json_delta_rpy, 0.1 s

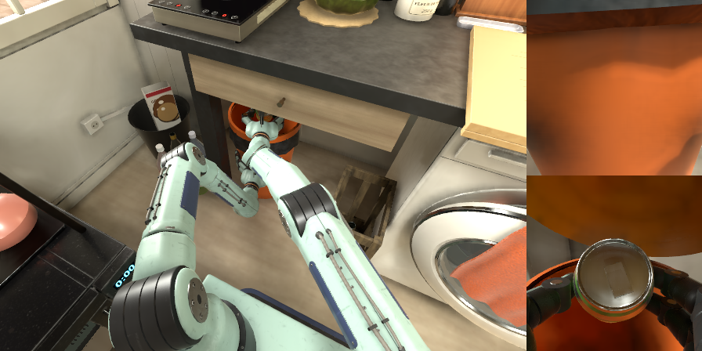R 799 410 524, 91 37 -16, 37 -93 -5, 61, tips 0 -45 176, 15 38 178, -15 40 178. L 781 415 280, 96 25 -11, 25 -97 0, 152, tips 0 112 163, 15 -112 164, -15 -109 166. Camera 38 34 1188, 56 28 -78, 45 -89 0

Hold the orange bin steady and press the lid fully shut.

{"right": {"position": {"x": -0.6, "y": -0.3, "z": 0.1}, "grip": 0.41, "thumb": {"thumb_x": 0.0, "thumb_y": -0.9, "thumb_z": -0.1}, "index": {"index_x": 0.0, "index_y": 1.0, "index_z": 0.1}, "middle": {"middle_x": 0.0, "middle_y": 1.0, "middle_z": 0.1}}, "left": {"position": {"x": 0.0, "y": -0.1, "z": 0.0}, "thumb": {"thumb_x": 0.0, "thumb_y": 1.7, "thumb_z": -1.3}, "index": {"index_x": 0.0, "index_y": -5.0, "index_z": -3.5}, "middle": {"middle_x": 0.0, "middle_y": -2.5, "middle_z": -1.6}}}
